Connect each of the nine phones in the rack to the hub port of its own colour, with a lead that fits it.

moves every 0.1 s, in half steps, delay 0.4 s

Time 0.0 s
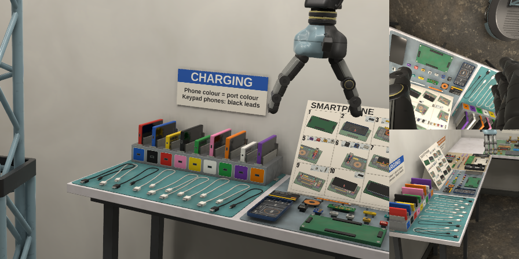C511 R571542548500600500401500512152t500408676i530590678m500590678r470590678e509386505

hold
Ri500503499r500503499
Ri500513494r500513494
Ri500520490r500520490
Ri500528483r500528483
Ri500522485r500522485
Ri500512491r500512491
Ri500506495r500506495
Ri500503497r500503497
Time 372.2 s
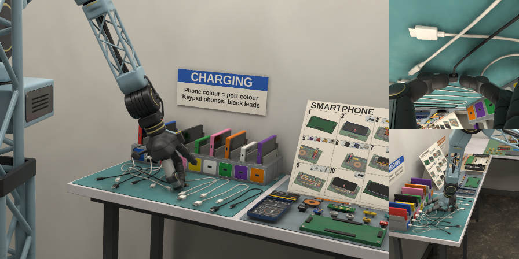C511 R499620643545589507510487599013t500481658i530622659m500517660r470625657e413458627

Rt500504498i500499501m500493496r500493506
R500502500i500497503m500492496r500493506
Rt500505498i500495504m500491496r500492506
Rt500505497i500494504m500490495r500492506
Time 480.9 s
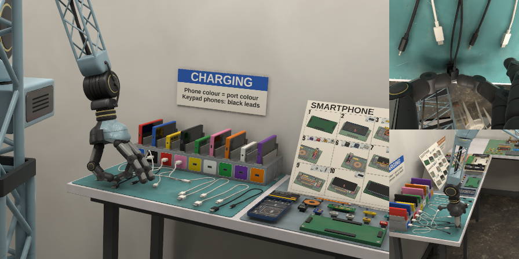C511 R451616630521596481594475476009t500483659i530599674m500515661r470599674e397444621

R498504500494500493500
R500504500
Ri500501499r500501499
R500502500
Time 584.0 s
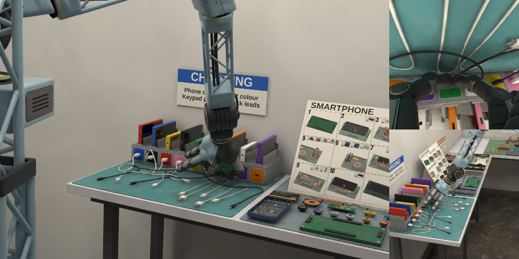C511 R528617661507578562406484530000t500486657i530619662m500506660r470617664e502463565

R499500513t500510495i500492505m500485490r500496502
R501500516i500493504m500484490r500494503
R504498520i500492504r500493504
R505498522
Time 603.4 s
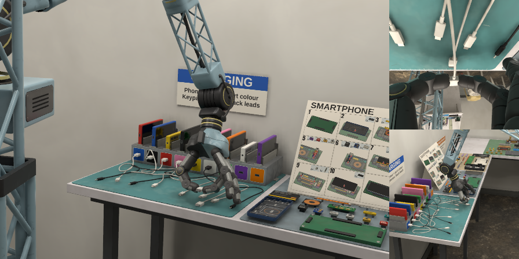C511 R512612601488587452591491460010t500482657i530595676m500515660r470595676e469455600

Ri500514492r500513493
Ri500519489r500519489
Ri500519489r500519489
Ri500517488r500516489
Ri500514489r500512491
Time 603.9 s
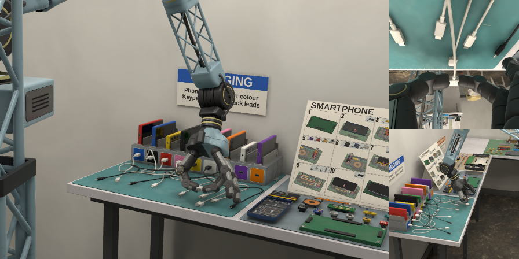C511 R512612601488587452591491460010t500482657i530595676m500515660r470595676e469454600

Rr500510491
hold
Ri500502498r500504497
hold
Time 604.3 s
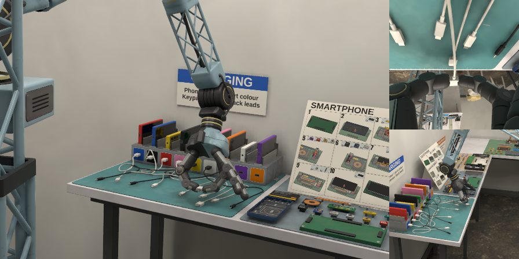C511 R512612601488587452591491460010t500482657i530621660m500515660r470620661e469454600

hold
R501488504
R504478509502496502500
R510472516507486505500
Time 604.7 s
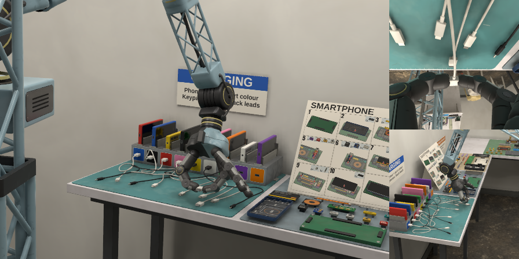C511 R512612601488587452591491460010t500482657i530626656m500515660r470627655e469454600

R512472520513474512500
R514474526518460517500
R516476525523448520500
R516478529525442521500
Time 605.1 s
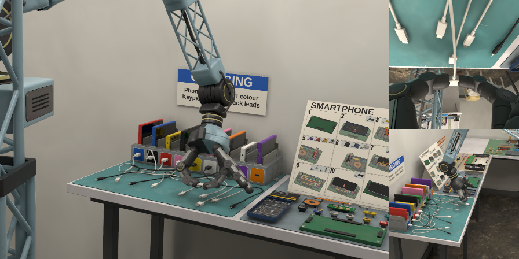C511 R513608603489588454593493464010t500482657i530626655m500515660r470626655e469451599

R516480529525440519500e535474442
R516484529526438517500
R516488529526438515500
R516490529525438511500
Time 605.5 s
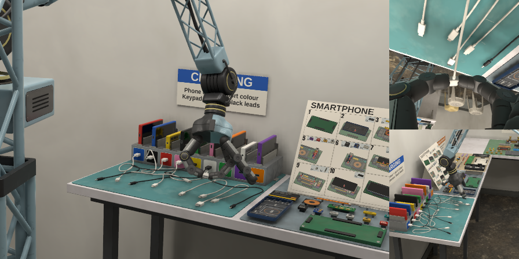C511 R516603609491593464600510501010t500482657i530626655m500515660r470626655e474445589

R516494529524436509500
R516496529524436507500
R516496529524436505500
R516498529523434503500e539504443
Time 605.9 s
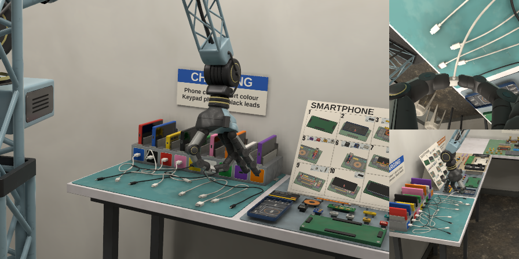C511 R520601615495597478586516548010t500482657i530626655m500515660r470626655e480441578

R516500529522434499500e541508444
R518504529522436497500
R517506531522436495500
R517508531521434492500
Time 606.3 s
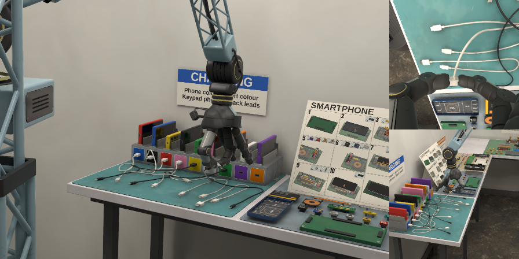C511 R524600622498600493551507586010t500482657i530626655m500515660r470626655e488441567

R517508531522434489500
R517512531520436488500
R518514529519436484500
R519516531519436482500
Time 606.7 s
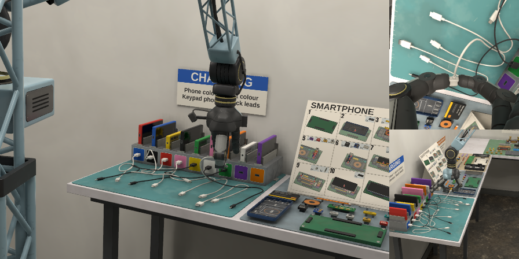C511 R528601629502600508504492600010t500482657i530626655m500515660r470626655e495444557

R517516531518438480500
R519520533518440478500e531542471
R520522535517440476500e530546475
R520526537515442472500e525546484
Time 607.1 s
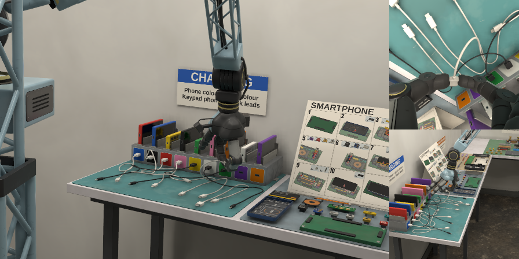C511 R532604637505597523455482587010t500482657i530626655m500515660r470626655e502450550

R520528539515446472500e523546491
R519530541513456477500
R522528538508468482500
R518524535504482489500
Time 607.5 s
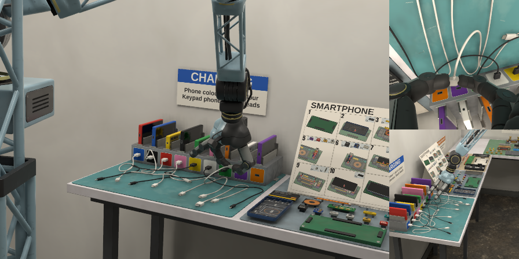C511 R536609645508593537418485556010t500482657i530626655m500515660r470626655e508460544

R514518528
R508508517
hold
R500498500502502500500
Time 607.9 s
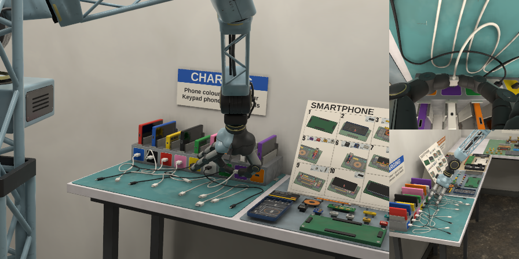C511 R540615653509589544405494532010t500482657i530626655m500515660r470626655e512471545

hold
hold
R500500502
R501502504
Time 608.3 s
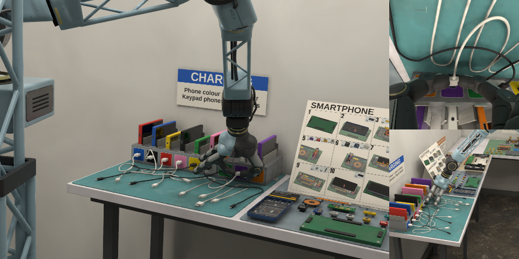C511 R541616655510589545405494532010t500482657i530626655m500515660r470626655e513473546

R502504508
R502504508
R501502506500502500500
R501502504
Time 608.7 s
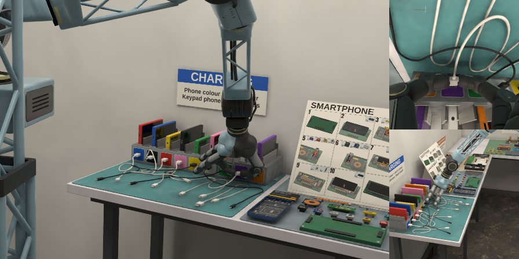C511 R541616656510589545406494532010t500482657i530626655m500515660r470626655e512473547

R501500504
hold
R500500500
hold
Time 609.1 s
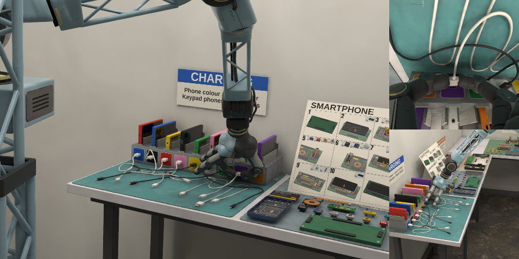C511 R542617657510589545406494533010t500482657i530626655m500515660r470626655e512474548

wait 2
R500498500500500502500
R500498502501500504500
hold
R500502502
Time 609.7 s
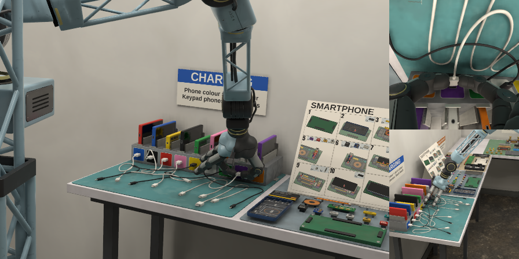C511 R542617657510589545406494533010t500482657i530626655m500515660r470626655e512474548

hold
R500500502
R502498502
R501498504
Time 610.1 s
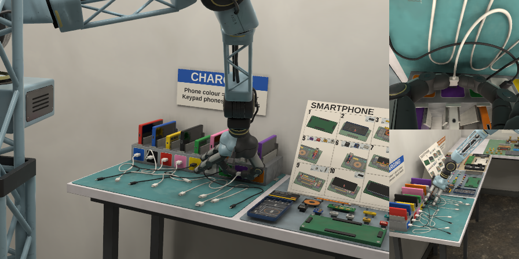C511 R542617658509589546406492533010t500482657i530626655m500515660r470626655e514476546

R501500504
R501500504
R501500506
R501500506
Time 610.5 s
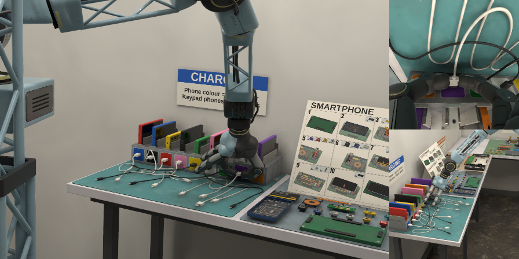C511 R542617658509589546406492533010t500482657i530626655m500515660r470626655e514476546

R501500506
R502500508r500502498
Rr500504496
hold
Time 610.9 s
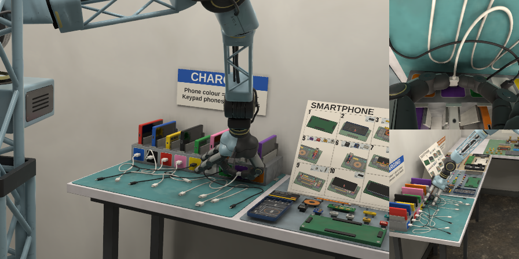C511 R542617658509589546406493533010t500482656i530626655m500515660r470627655e514477546

hold
R502500508
Rr500497503
R502500510
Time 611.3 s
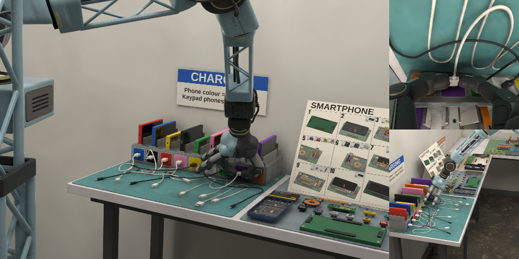C511 R543617659509589546406493533010t500482656i530626655m500515660r470629653e514477546

hold
R502502512r500497503
Rr500495504
hold
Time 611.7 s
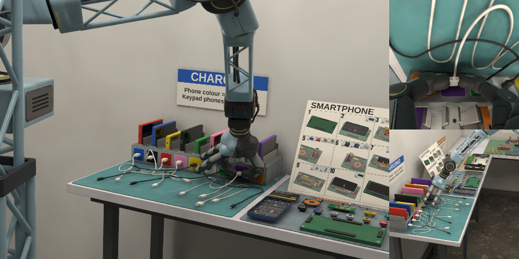C511 R543617659509589546406492533010t500482656i530626655m500515659r470629653e514477546

Rr500495504
Rr500494506
Rr500493507
hold
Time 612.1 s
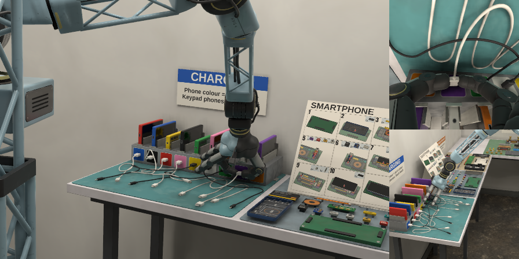C511 R543617659508588546406492532010t500482656i530626655m500515659r470628654e514478546

hold
Rt500504498m500493497r500501499
R502500508t500501500m500499500r500501499
R499500506t500499500m500501500
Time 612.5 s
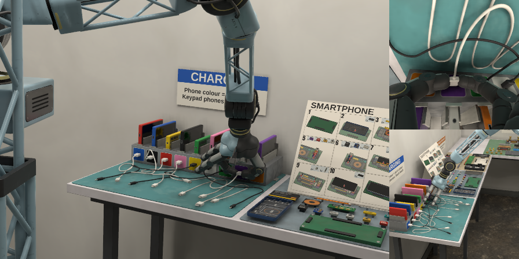C511 R543617659508588546405492532010t500482656i530626655m500515659r470627655e514478545

hold
R499502504t500499500
Rt500499500m500501500
R496502501t500498500m500502500
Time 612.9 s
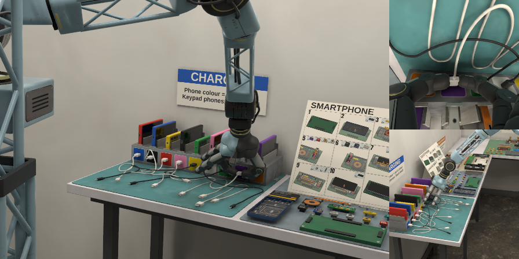C511 R543617659508588546405492532011t500482656i530626655m500516660r470627655e514478545

R493502495r500499501
R492502489502502502500
R491500486506502501500m500502500
R493500485513500501500m500501500
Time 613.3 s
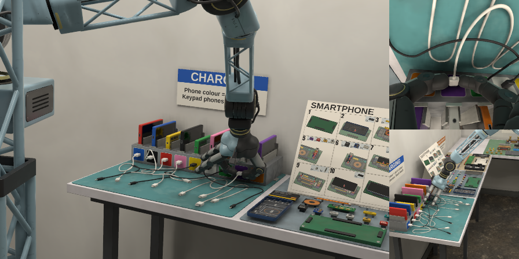C511 R543617659508588546405492532013t500480656i530626655m500516659r470627655e514478546

R492500489516498501500i500499501m500501500
R496504489519498502500t500500501
R496502493519498502500m500501501r500499501
R496502493515500501500t500500501
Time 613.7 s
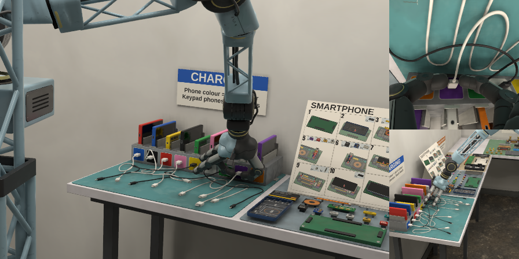C511 R541617657508587549406491532017t500478656i530626655m500518659r470626655e514476543

R495500497510500500500t500500501
Rr500499501
hold
hold
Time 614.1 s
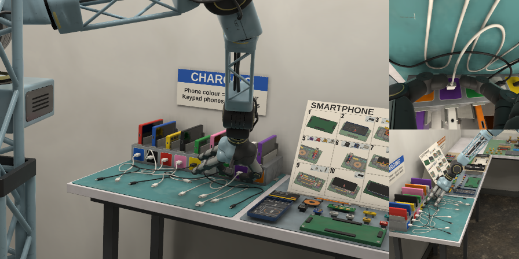C511 R540617655507580560406486530018t500478657i530625656m500519660r470626656e516478537

hold
R502498502t500502500m500498500
R504498501t500505500m500495500
R504498499498500502500
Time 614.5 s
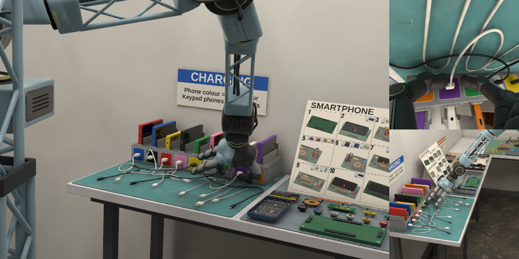C511 R540617655507578562406485529018t500478658i530625656m500519660r470625657e516478537

Rt500504500m500495500
Rt500504500m500495500
Rm500495500
R498500502t500504500m500495500
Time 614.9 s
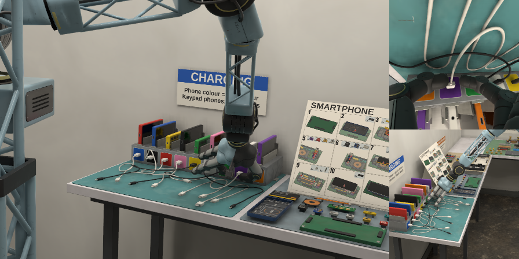C511 R540617655507578562406485529013t500481658i530625656m500517660r470625657e517480534

Rt500498500m500495500
Rt500502499i500498502m500496498r500499501
Rt500504498i500494505m500494497r500497503
Ri500493506m500494496r500495504
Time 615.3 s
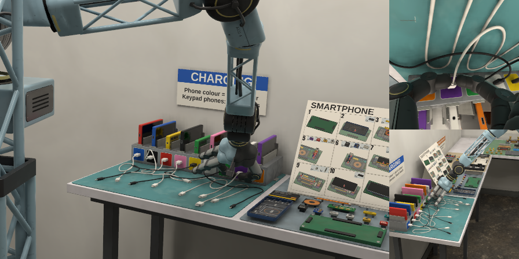C511 R540617655506578562406484529003t500485658i530625656m500511660r470625657e518481533

Rt500505498i500492506r500494505
R498500502t500505498i500492506m500493496r500495504
R497500505i500492506m500492496r500493505
R495500507t500506497i500493505m500492495r500494505
